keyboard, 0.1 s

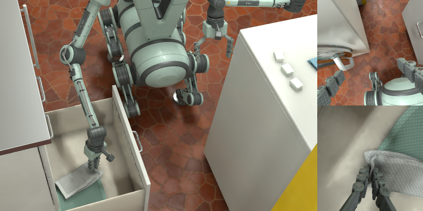R -154 1803 943, -9 99 -9, -73 -12 -68, 7. L 313 1371 1209, 9 94 -33, -96 0 -26, 116. Camera 1964, 6 81 58, 100 -7 0

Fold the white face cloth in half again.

R> a3 s2 x2
